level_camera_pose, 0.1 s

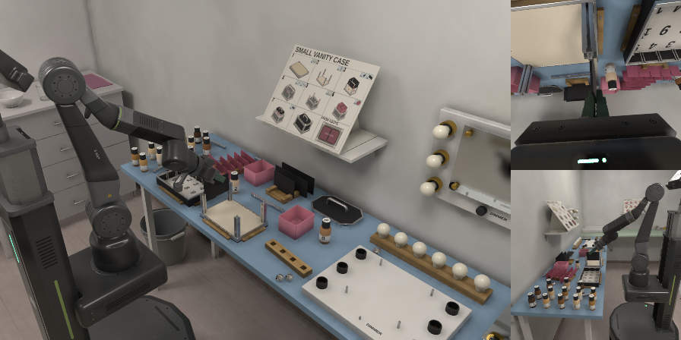R -117 785 1303, 56 65 51, -67 0 74, 2. Base. Camera 908, 0 50 87, 100 0 0
R471696576556565551433500574002 B500500500

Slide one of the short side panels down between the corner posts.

R471700576556566551432500574000
